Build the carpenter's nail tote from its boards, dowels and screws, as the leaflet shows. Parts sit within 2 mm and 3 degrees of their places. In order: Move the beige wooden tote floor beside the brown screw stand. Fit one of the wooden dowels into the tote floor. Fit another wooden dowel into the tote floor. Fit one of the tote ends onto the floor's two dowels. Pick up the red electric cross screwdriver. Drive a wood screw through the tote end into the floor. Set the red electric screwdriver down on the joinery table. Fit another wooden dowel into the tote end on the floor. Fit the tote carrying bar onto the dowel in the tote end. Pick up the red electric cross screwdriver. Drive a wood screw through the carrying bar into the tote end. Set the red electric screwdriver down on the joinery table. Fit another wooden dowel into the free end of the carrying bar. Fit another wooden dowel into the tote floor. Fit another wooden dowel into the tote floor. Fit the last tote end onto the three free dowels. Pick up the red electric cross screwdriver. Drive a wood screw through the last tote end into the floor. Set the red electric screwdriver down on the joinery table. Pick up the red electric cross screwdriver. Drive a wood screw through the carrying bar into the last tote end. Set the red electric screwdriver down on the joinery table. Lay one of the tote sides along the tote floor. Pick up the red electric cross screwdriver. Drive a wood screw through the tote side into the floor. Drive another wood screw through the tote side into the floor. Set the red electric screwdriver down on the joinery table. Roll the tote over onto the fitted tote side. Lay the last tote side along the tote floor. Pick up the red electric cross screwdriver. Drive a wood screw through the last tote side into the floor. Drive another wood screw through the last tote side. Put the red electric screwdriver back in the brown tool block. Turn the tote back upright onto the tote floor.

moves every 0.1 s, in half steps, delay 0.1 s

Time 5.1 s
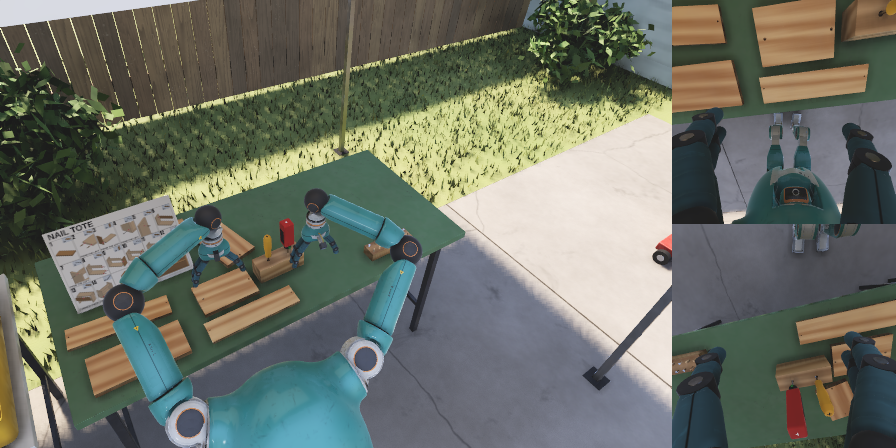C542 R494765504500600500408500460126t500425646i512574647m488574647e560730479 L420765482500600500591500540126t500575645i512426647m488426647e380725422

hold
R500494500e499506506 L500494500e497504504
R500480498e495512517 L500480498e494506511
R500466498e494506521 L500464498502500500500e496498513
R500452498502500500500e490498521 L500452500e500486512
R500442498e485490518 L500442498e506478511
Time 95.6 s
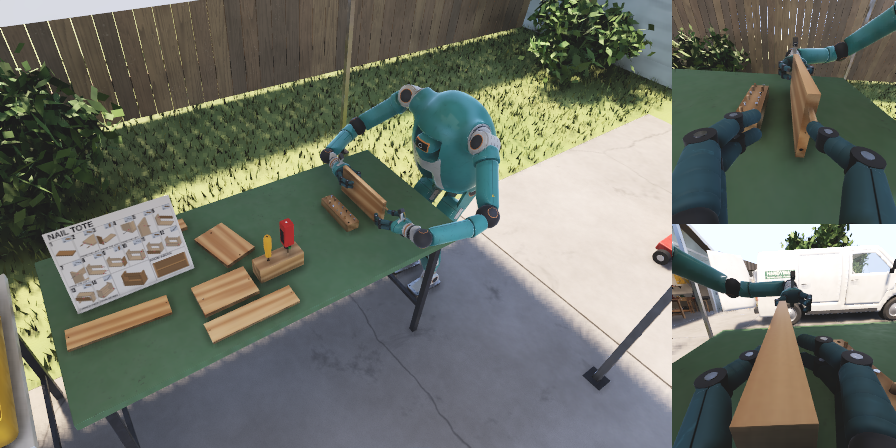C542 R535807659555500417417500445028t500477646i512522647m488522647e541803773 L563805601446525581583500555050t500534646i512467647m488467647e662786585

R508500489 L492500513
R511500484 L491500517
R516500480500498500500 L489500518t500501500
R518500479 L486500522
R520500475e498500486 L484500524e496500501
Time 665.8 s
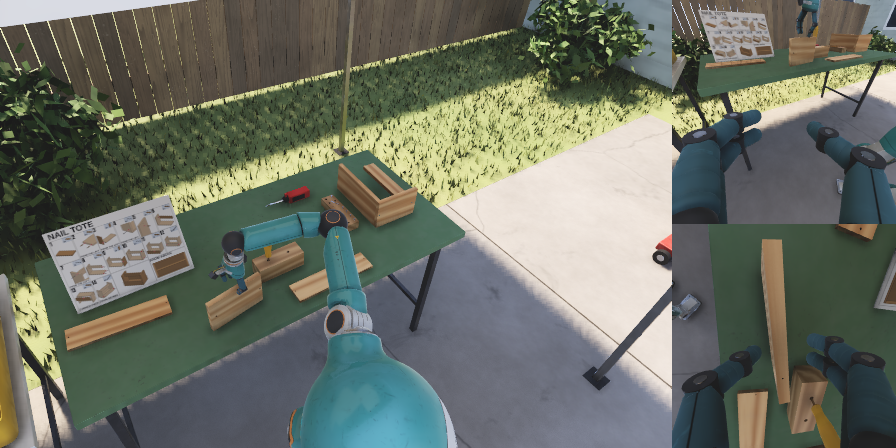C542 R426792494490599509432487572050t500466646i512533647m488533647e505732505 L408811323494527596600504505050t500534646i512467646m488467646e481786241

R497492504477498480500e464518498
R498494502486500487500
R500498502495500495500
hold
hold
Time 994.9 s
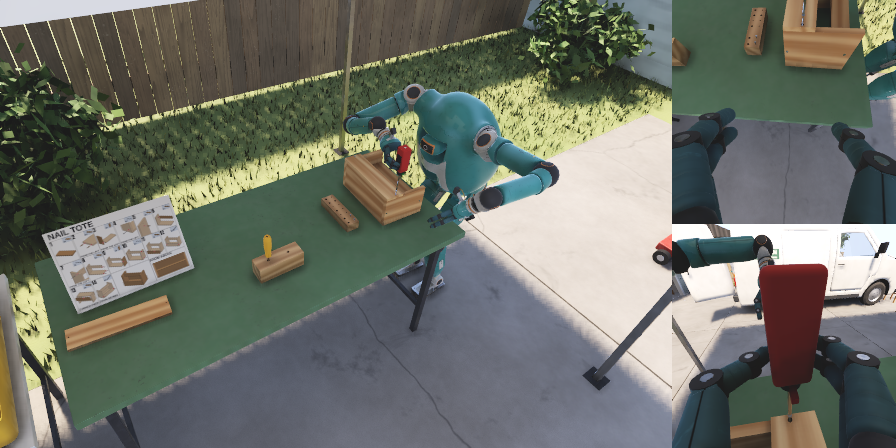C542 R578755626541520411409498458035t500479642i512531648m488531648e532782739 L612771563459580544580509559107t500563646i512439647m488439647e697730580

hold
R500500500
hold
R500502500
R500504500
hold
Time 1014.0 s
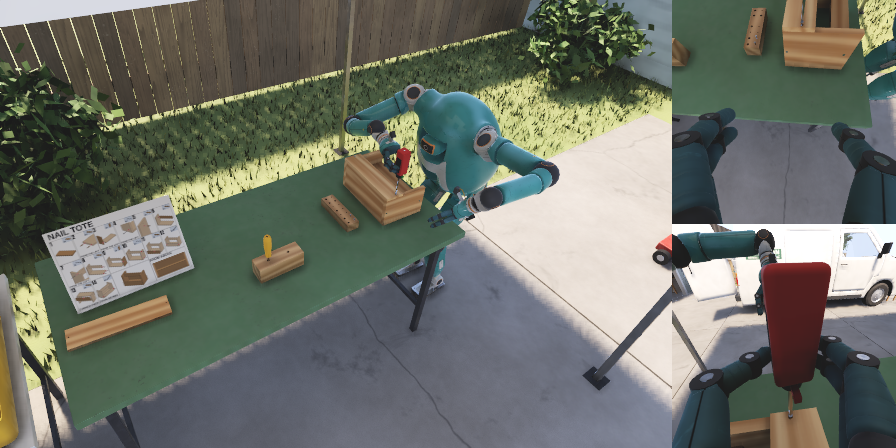C542 R579759626542520411410497457035t500480641i512532648m488532648e532783740 L612771563458580544580509559107t500563646i512439647m488439647e697730580

hold
R496522499
hold
hold
hold
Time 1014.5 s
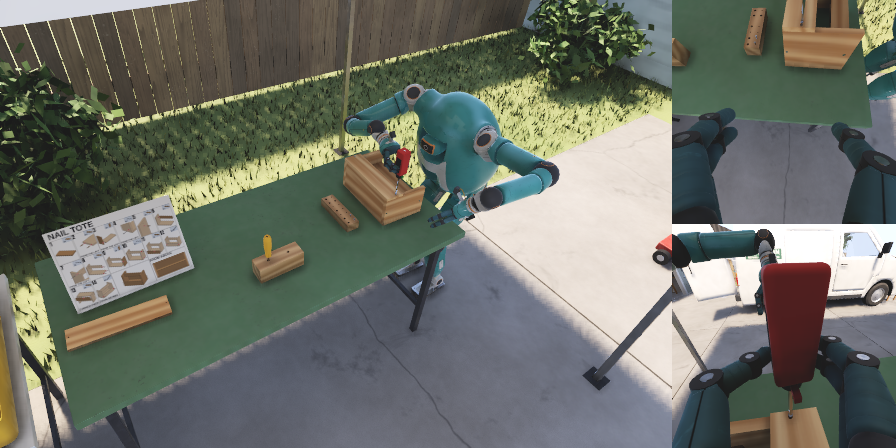C542 R579759626542520411410497457035t500480641i512532648m488532648e532783740 L612771563458580544580509559107t500563646i512439647m488439647e697730580

hold
hold
hold
hold
R496522499
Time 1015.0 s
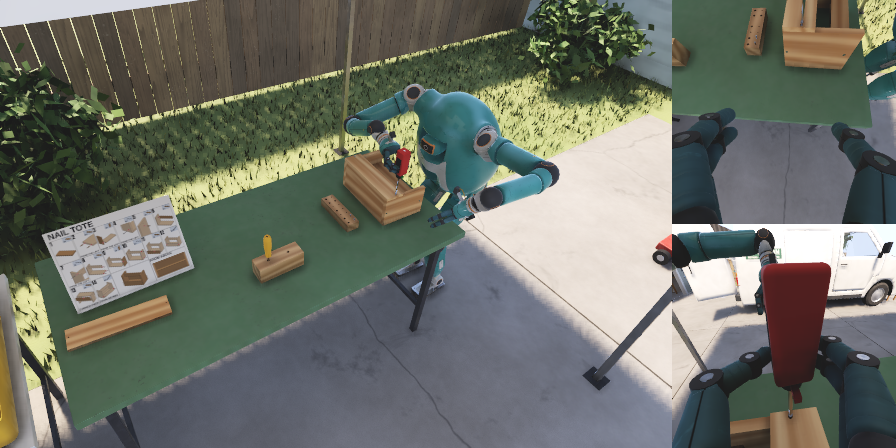C542 R579759626542520411410497457035t500480641i512532648m488532648e532783740 L612771563458580544580509559107t500563646i512439647m488439647e697730580

hold
R496524499
hold
R496526497
hold
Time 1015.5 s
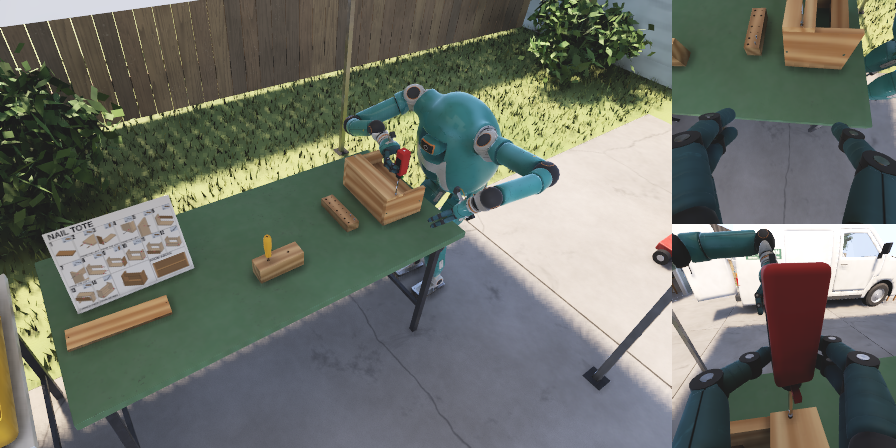C542 R579759626542519411410497456035t500480641i512532648m488532648e532783740 L612771563458580544580509559107t500563646i512439647m488439647e697730580

R494526499509504497500
R494526499
R496526499506504499500
hold
R496526497
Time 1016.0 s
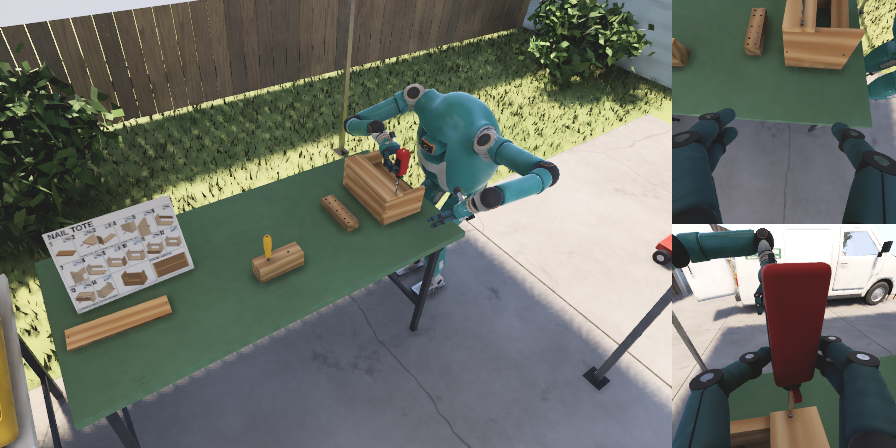C542 R579759626542519411410497457035t500480641i512532648m488532649e532783740 L612771563458580544580509559107t500563646i512439647m488439647e697730580

hold
hold
R496526499
hold
hold
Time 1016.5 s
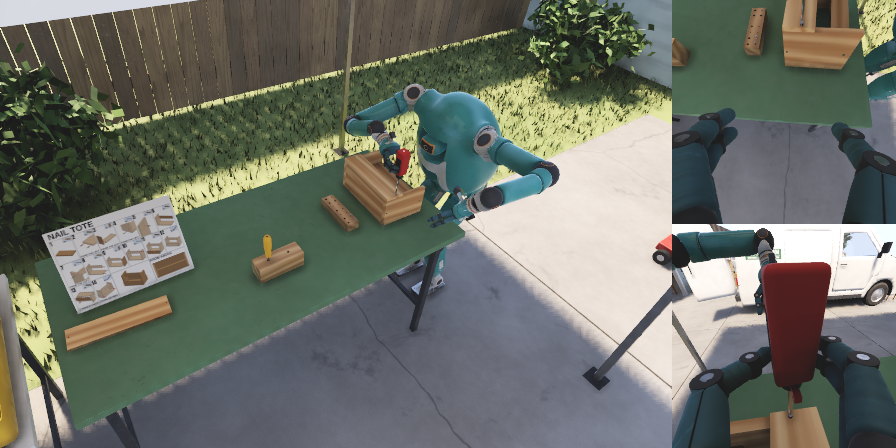C542 R579759626542519411410497457035t500480641i512532648m488532649e532783740 L612771563458580544580509559107t500563646i512439647m488439647e697730580

hold
R496526497
hold
R496526499
hold
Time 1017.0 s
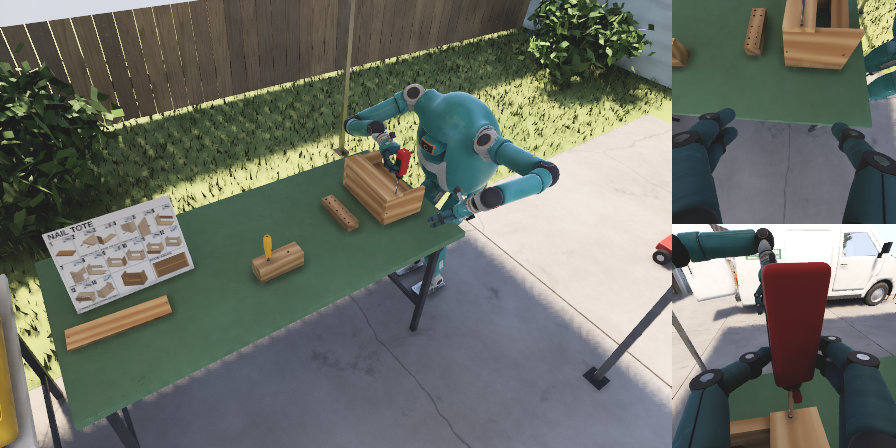C542 R579760626542519411410497457035t500480641i512532648m488532649e532783740 L612771563458580544580509559107t500563646i512439647m488439647e697730580

hold
hold
R496528497
hold
hold
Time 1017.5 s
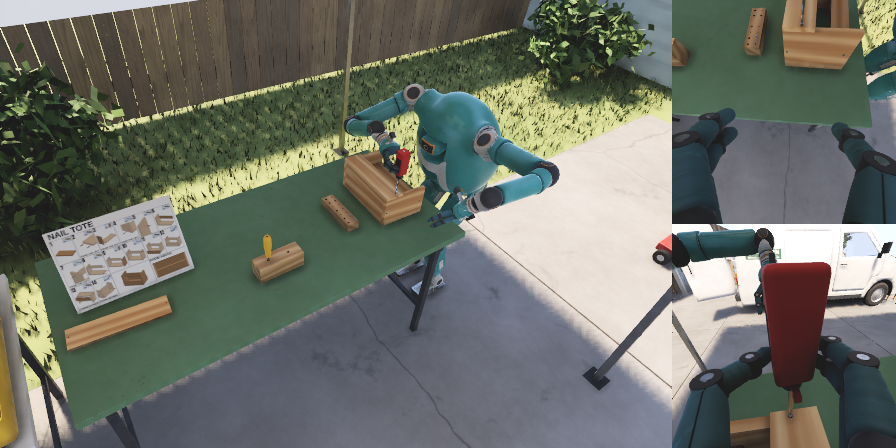C542 R579760626542519411410497457035t500480641i512532648m488532649e532784740 L612771563458580544580509559107t500563646i512439647m488439647e697730580

hold
hold
hold
hold
hold
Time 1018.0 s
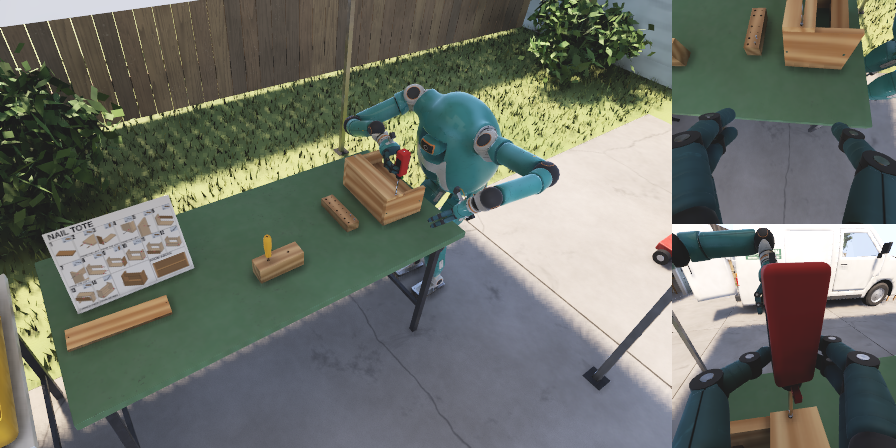C542 R579760626542519411410497457035t500480641i512532648m488532649e532784740 L612771563458580544580509559107t500563646i512439647m488439647e697730580

hold
hold
R494528499
hold
hold
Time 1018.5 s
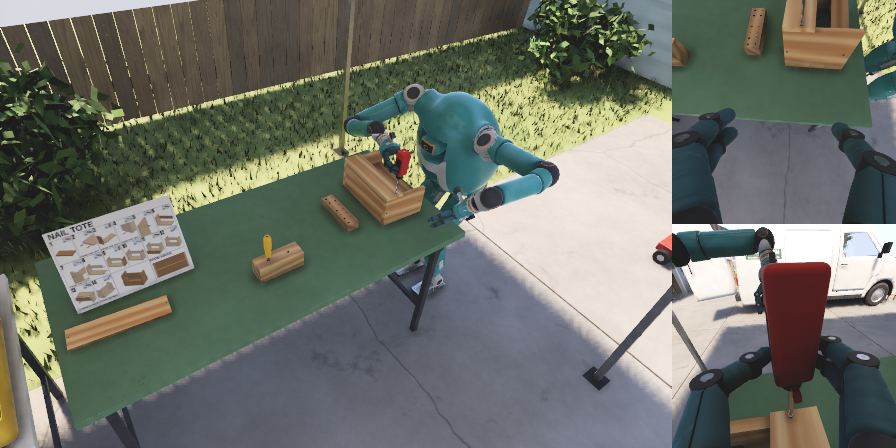C542 R579760626542519411410497457035t500480641i512532648m488532649e532784741 L612771563458580544580509559107t500563646i512439647m488439647e697730580

hold
hold
hold
hold
hold
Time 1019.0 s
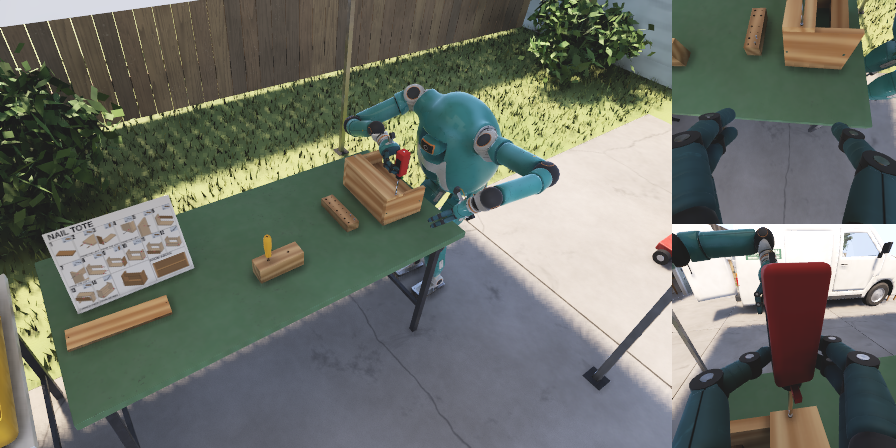C542 R579760626542519411410497457035t500480641i512532648m488532649e532784741 L612771563458580544580509559107t500563646i512439647m488439647e697730580

hold
hold
hold
hold
hold
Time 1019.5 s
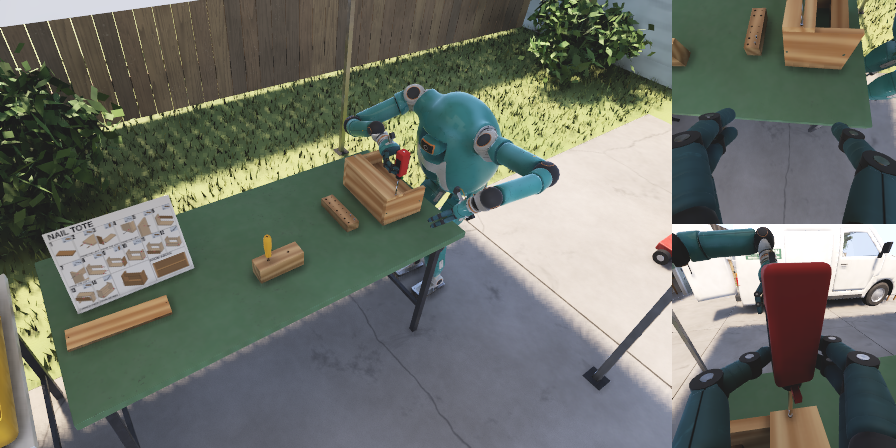C542 R578760626542519411410498457035t500480641i512532648m488532649e532784741 L612771563458580544580509559107t500563646i512439647m488439647e697730580

hold
hold
hold
R496526497
R496526497508504499500
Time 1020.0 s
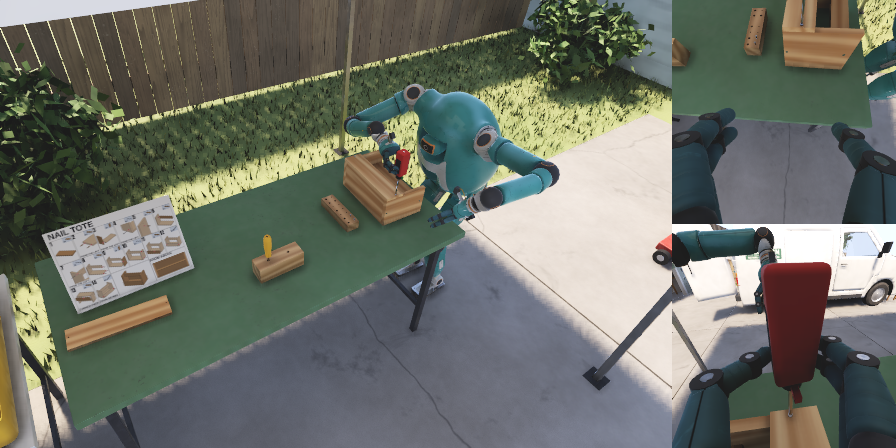C542 R578760626542519411410498457035t500480641i512532648m488532649e532784741 L612771563458580544580509559107t500563646i512439647m488439647e697730580

hold
hold
hold
hold
R496528499
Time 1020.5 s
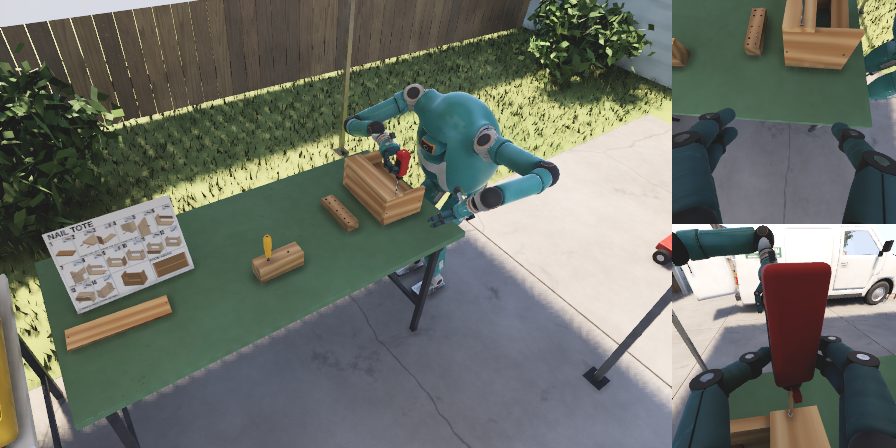C542 R579760626542520412410498456035t500480641i512532648m488532649e532784740 L612771563458580544580509559107t500563646i512439647m488439647e697730580

hold
hold
R494528497
hold
hold
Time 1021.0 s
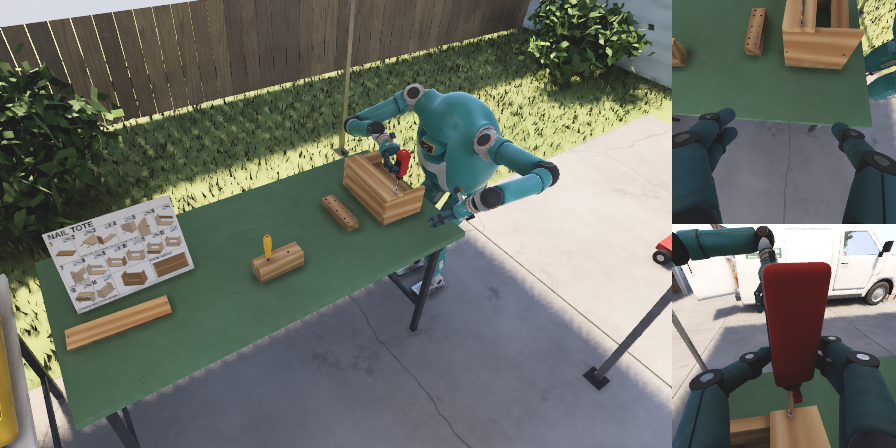C542 R579760626542520412410498456035t500480641i512532648m488532649e532784740 L612771563458580544580509559107t500563646i512439647m488439647e697730580

hold
hold
hold
hold
hold
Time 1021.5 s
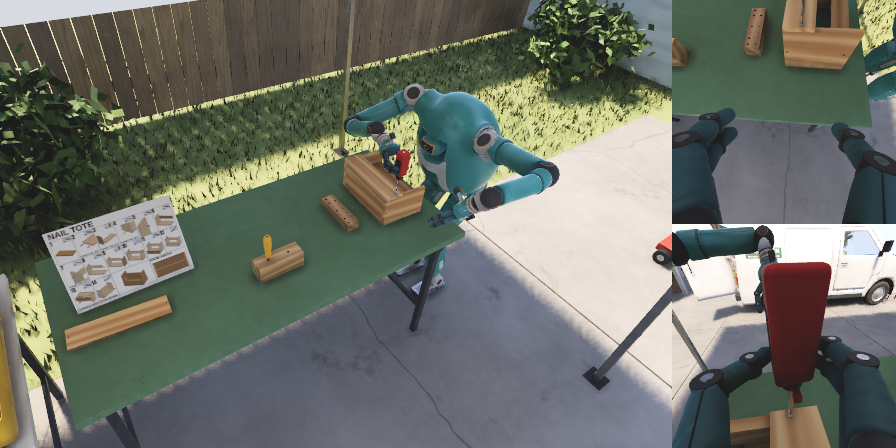C542 R579760626542520412410498456035t500480641i512532648m488532649e532784740 L612771563458580544580509559107t500563646i512439647m488439647e697730580

hold
hold
hold
hold
hold
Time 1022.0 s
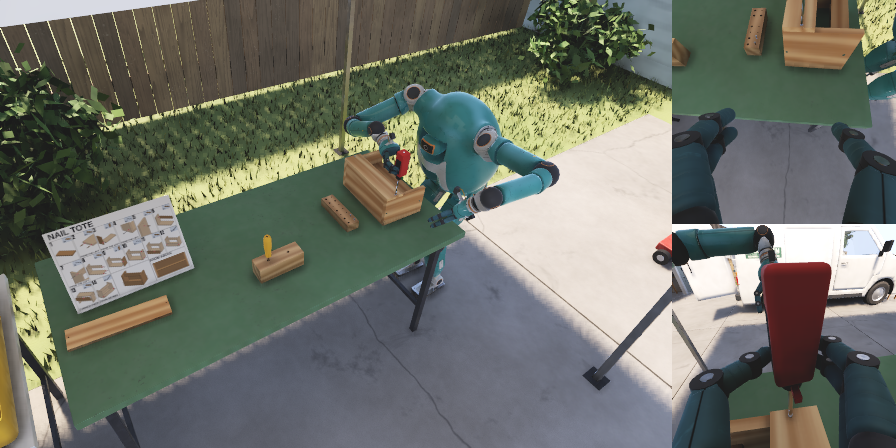C542 R579760626542520412410498456035t500480641i512532648m488532649e532784740 L612771563458580544580509559107t500563646i512439647m488439647e697730580

hold
hold
hold
hold
hold
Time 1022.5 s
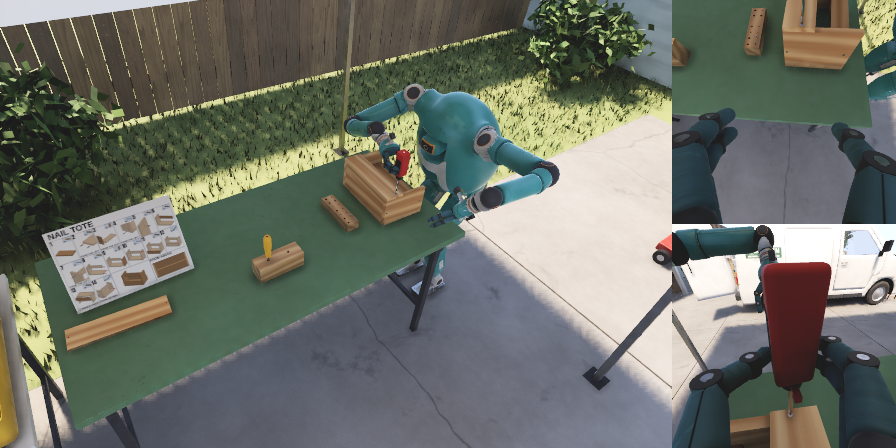C542 R579761626542520412410498456035t500480641i512532648m488532649e532784740 L612771563458580544580509559107t500563646i512439647m488439647e697730580

hold
R494528499
hold
hold
hold
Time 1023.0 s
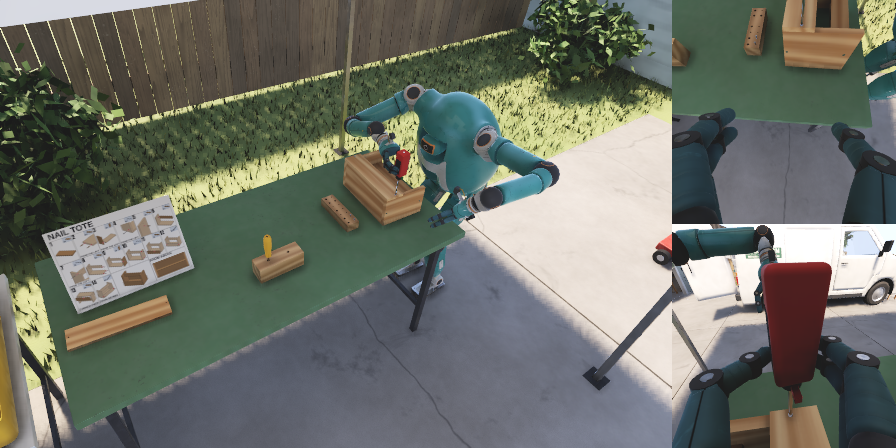C542 R578761626542520412410498456035t500480641i512532648m488532649e532784740 L612771563458580544580509559107t500563646i512439647m488439647e697730580

hold
hold
hold
hold
hold
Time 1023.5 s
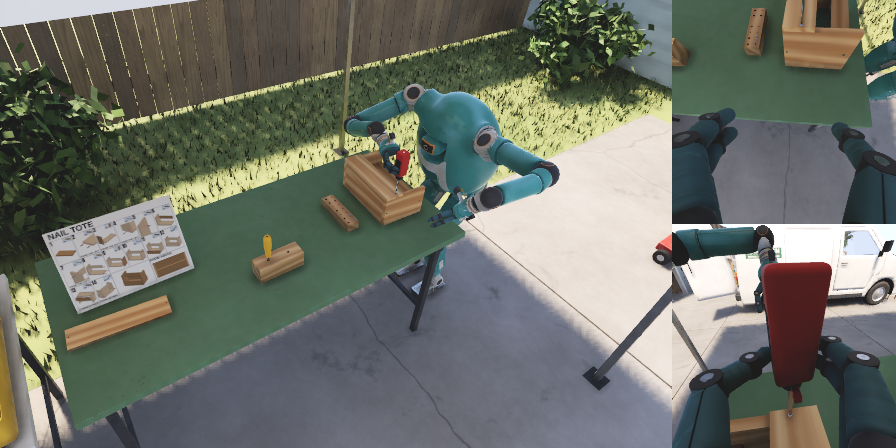C542 R578761626542520412410498456035t500480641i512532648m488532649e532784740 L612771563458580544580509559107t500563646i512439647m488439647e697730580

R496528499
hold
hold
hold
hold
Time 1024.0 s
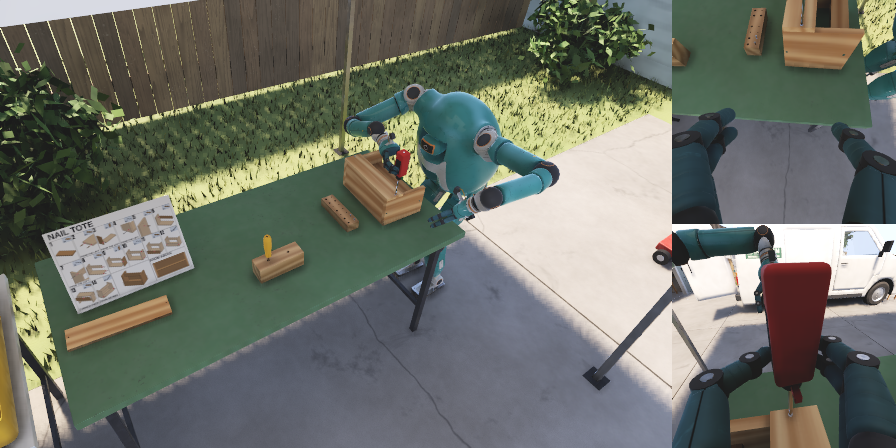C542 R579761626542520412410498456035t500480641i512532648m488532649e532784741 L612771563458580544580509559107t500563646i512439647m488439647e697730580

hold
hold
hold
hold
hold
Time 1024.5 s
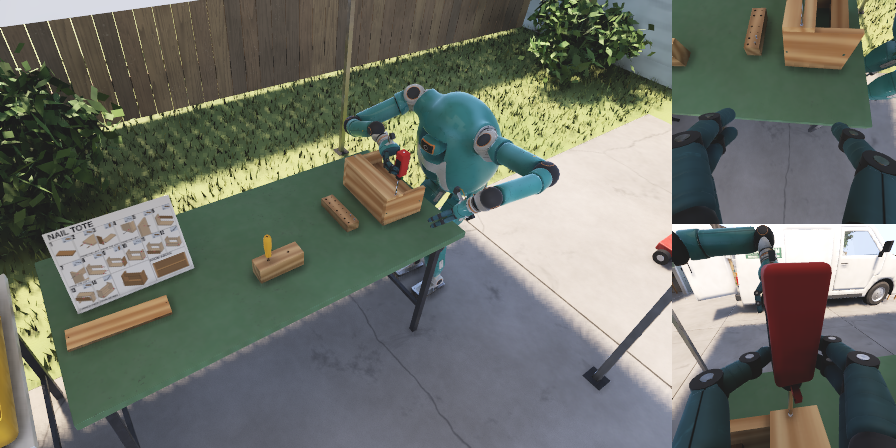C542 R579761626542520412410498456035t500480641i512532648m488532649e532784741 L612771563458580544580509559107t500563646i512439647m488439647e697730580

hold
hold
hold
hold
hold
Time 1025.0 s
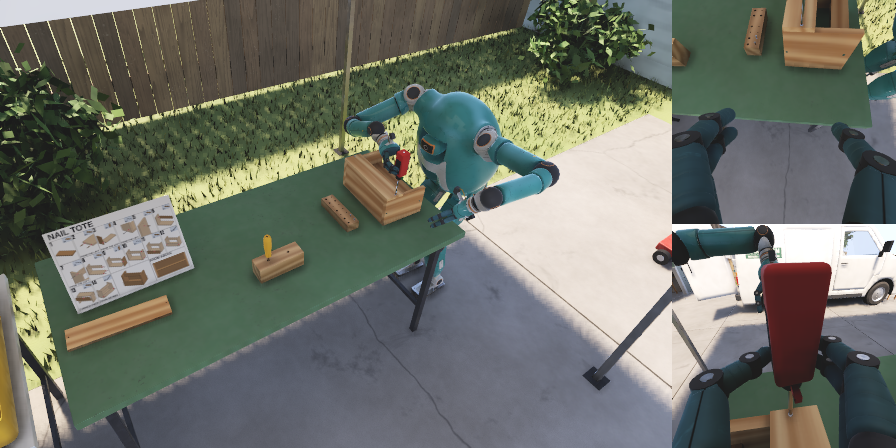C542 R579761626542520412410498456035t500480641i512532648m488532649e532784741 L612771563458580544580509559107t500563646i512439647m488439647e697730580

hold
R494528497
hold
hold
hold
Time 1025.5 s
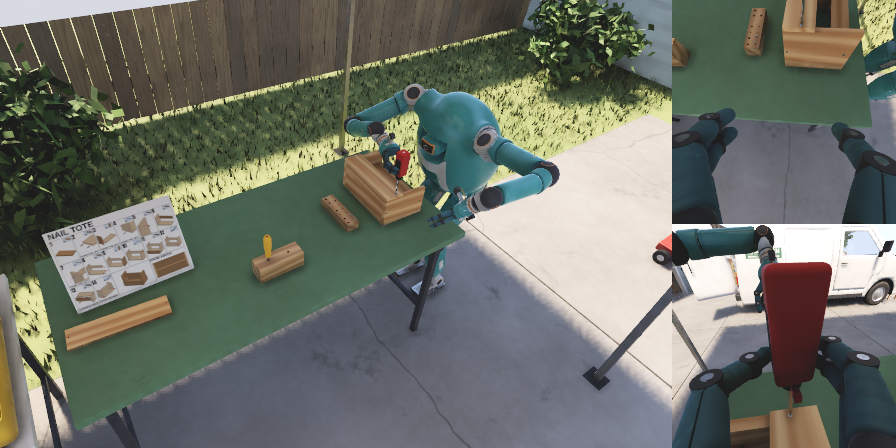C542 R578761626542520412410498456035t500480641i512532648m488532649e532784740 L612771563458580544580509559107t500563646i512439647m488439647e697730580

hold
hold
hold
hold
hold
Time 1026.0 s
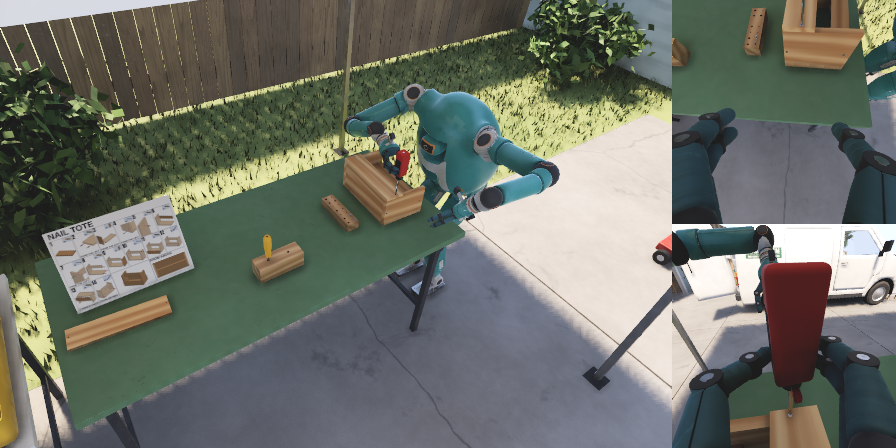C542 R578761626542520412410498456035t500480641i512532648m488532649e532784740 L612771563458580544580509559107t500563646i512439647m488439647e697730580

hold
hold
hold
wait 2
R494530499
hold
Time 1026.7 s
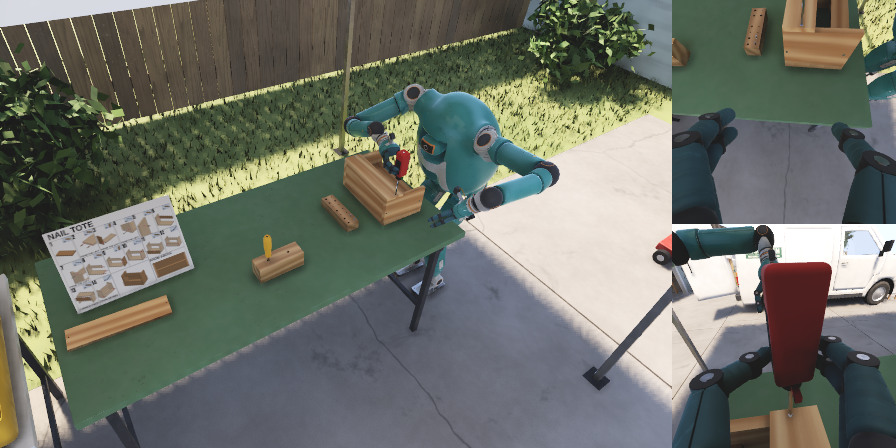C542 R578761626542520412410498456035t500480641i512532648m488532649e532784741 L612771563458580544580509559107t500563646i512439647m488439647e697730580

hold
hold
R494532497
hold
Rt500533483i500461483m500460483
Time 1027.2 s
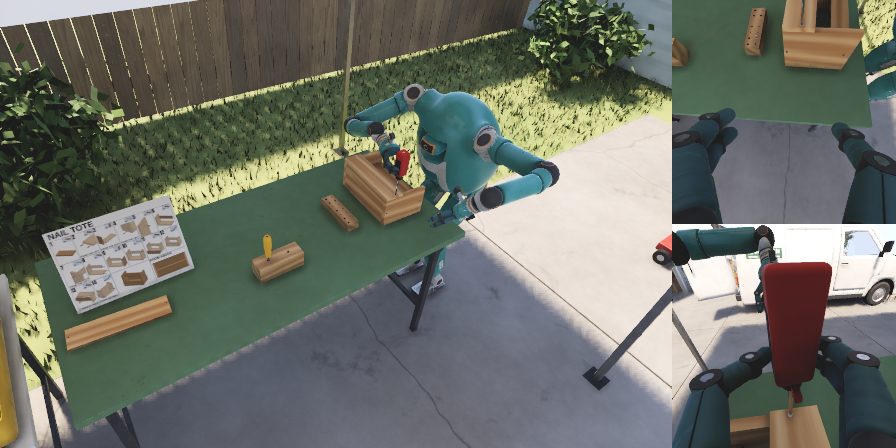C542 R579761626543520412410498456034t500481641i512532648m488532649e533784741 L612771563458580544580509559107t500563646i512439647m488439647e697730580

hold
hold
hold
hold
hold
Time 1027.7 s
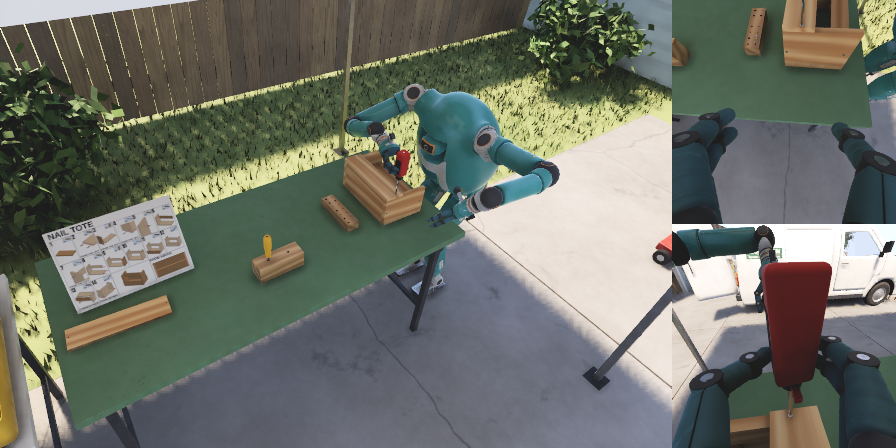C542 R579761626543520412410498456034t500481641i512532648m488532649e533784741 L612771563458580544580509559107t500563646i512439647m488439647e697730580

hold
hold
R494526499
R496520499506504499500
R498514500504502499500
R498508500502502500500
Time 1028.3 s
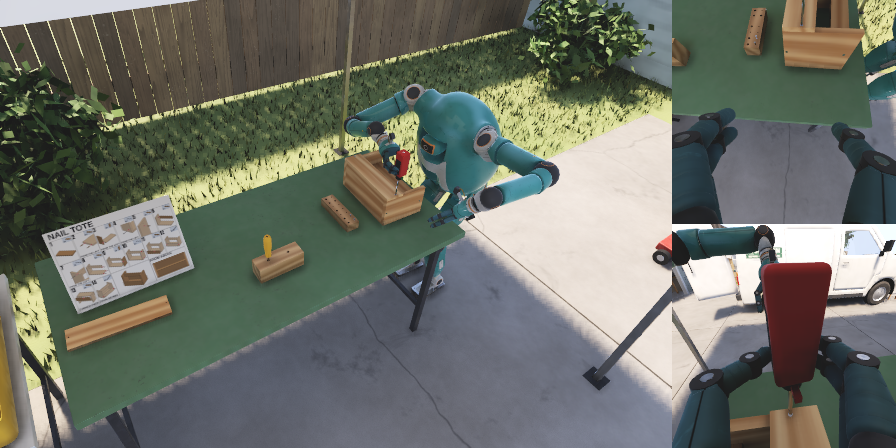C542 R579761626543520412410498456035t500480641i512532648m488532648e532784740 L612771563458580544580509559107t500563646i512439647m488439647e697730580

R500502500500502500500
R500494500
R500484500
R502474500498500500500t500536480i500464485m500463485
R502472500498500500500
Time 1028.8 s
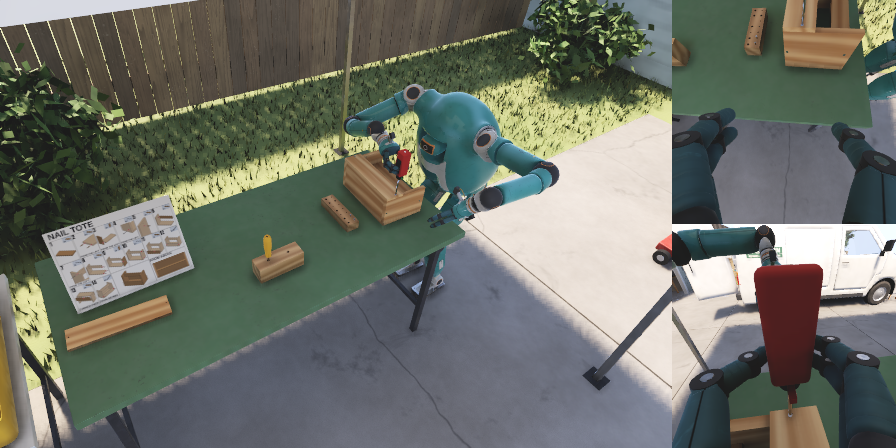C542 R579759626543520412410497456035t500477643i512529647m488529647e532783740 L612771563458580544580509559107t500563646i512439647m488439647e697730580

R500476500
R500484500
hold
hold
hold
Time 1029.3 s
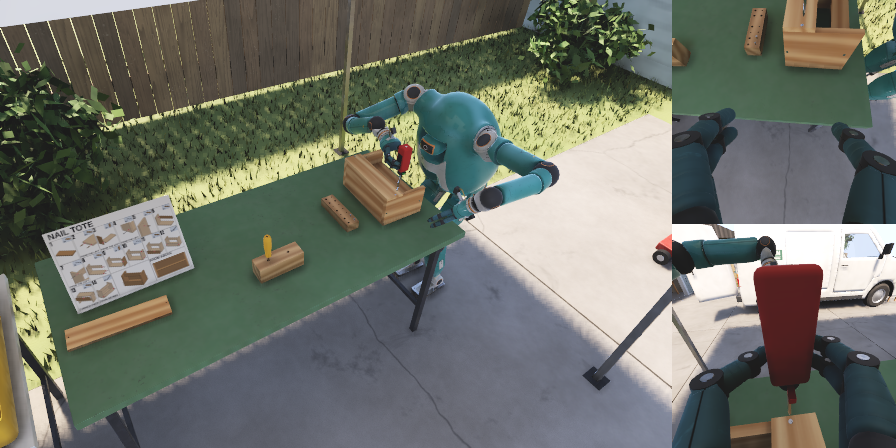C542 R579754626543520412410497456035t500478643i512529647m488530647e531781738 L612771563458580544580509559107t500563646i512439647m488439647e697730580

R500480500
R498456500t500537479i500465486m500465486
R498436500
R500430500
R500436500
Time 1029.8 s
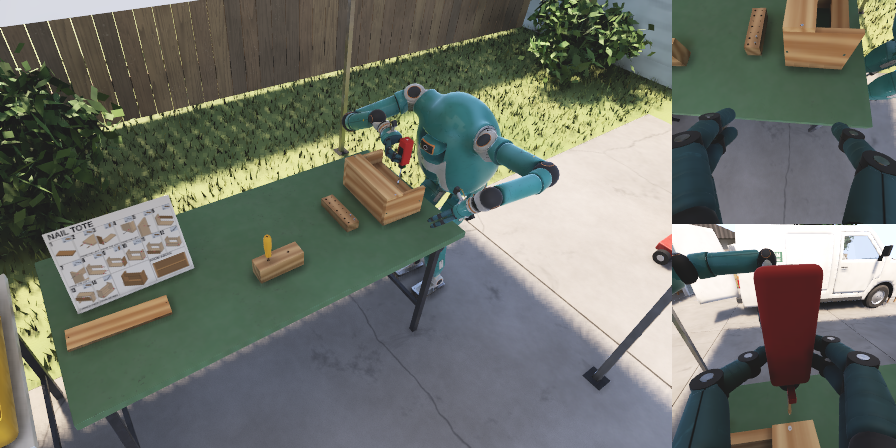C542 R579742626543520412410497456035t500478643i512529647m488530647e529773735 L612771563458580544580509559107t500563646i512439647m488439647e697730580

R498450500
R500474500
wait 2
R500498500
B500502503
B500507509
